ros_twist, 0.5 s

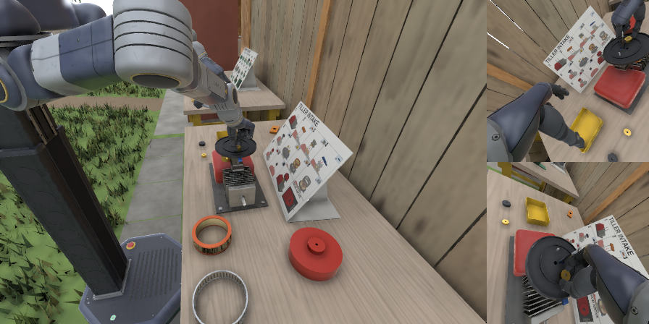R 504 -25 219, 0 0 -100, 62 79 0, 8, tips 15 31 124, 16 64 125, 7 45 63, -10 43 56, -22 42 51. L 464 311 322, 0 0 -100, -91 42 0, 94, tips 15 7 124, 24 -102 125, 6 -101 125, -10 -40 66, -21 -39 59. Base. Camera 380 -688 606, 18 81 -56, 98 -21 1

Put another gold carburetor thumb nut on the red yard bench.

right_twist: {linear: {x: -0.002, y: 0.000, z: -0.001}, angular: {x: 0.00, y: 0.00, z: -0.66}}
right_gripper: {position: 0.014}
right_thumb: {thumb_x: -0.003, thumb_y: -0.030, thumb_z: 0.006}
right_index: {index_x: -0.005, index_y: 0.035, index_z: 0.008}
right_middle: {middle_x: 0.000, middle_y: -0.002, middle_z: 0.000}
right_ring: {ring_x: 0.003, ring_y: -0.003, ring_z: 0.000}
right_little: {little_x: -0.001, little_y: -0.002, little_z: 0.000}
left_twist: {linear: {x: 0.000, y: 0.000, z: 0.000}, angular: {x: 0.00, y: 0.00, z: 0.00}}
left_gripper: {position: 0.094}
left_thumb: {thumb_x: 0.000, thumb_y: 0.000, thumb_z: 0.000}
left_index: {index_x: 0.000, index_y: 0.000, index_z: 0.000}
left_middle: {middle_x: 0.000, middle_y: 0.000, middle_z: 0.000}
left_ring: {ring_x: 0.000, ring_y: 0.000, ring_z: 0.000}
left_little: {little_x: 0.000, little_y: 0.000, little_z: 0.000}
cmd_vel: {linear: {x: 0.000, y: 0.000}, angular: {z: 0.000}}
